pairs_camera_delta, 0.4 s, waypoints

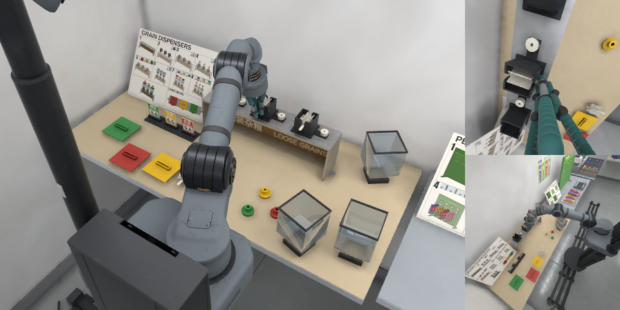R 91 -155 1559, 15 54 83, 44 71 -54, 11. Base. Camera 1164, -1 -72 -69

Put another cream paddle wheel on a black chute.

position x=+0 y=+1 z=+1 rotation rx=+0.1 ry=+0.0 rz=+0.0 grip=+10
